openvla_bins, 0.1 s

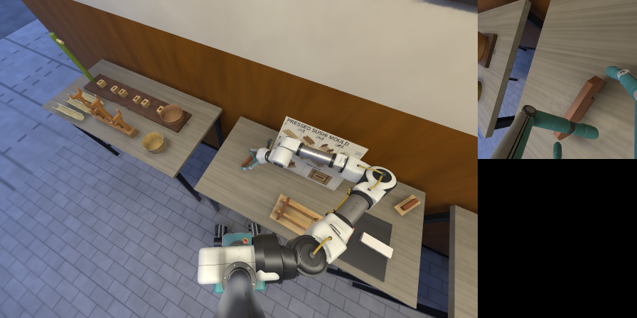R 49 -32 1059, -50 -9 86, 54 75 39, 144, tips 0 53 155, 79 46 200, -79 46 200. Base. Camera 1018, -1 -43 -90

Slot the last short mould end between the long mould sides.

128 128 128 108 147 119 210 128 128 128 128 128 128 128 128 128 128 128 128
